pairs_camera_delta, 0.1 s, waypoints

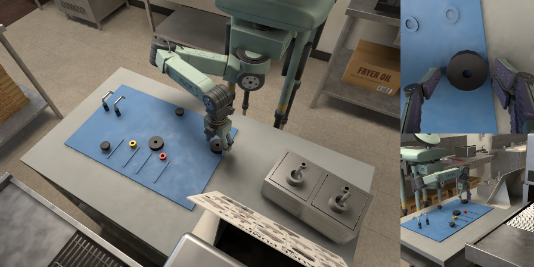R 65 38 1004, 5 59 81, 76 50 -42, 76. Base. Camera 1774, -5 -59 -81

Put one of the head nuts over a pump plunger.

position x=+0 y=+5 z=+7 rotation rx=-0.6 ry=-0.3 rz=+0.3 | base forward=+0 left=+1 turn_left=+0.0
